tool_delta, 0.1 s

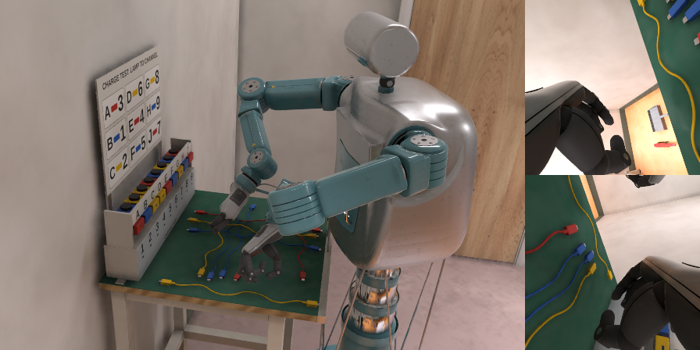R -95 760 1225, -55 82 16, -27 1 -96, 10, tips 18 29 106, 18 64 108, 6 43 74. L 40 760 989, 23 82 -53, 92 0 39, 10, tips 17 -29 106, 18 -65 108, 6 -43 74. Base. Camera 847, 2 43 90, 100 -5 0

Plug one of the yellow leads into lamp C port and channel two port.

R498553503497500497499t500500500i499500500m500500500 L500521506488500484500t500500500i500500500m500500499 B500500500
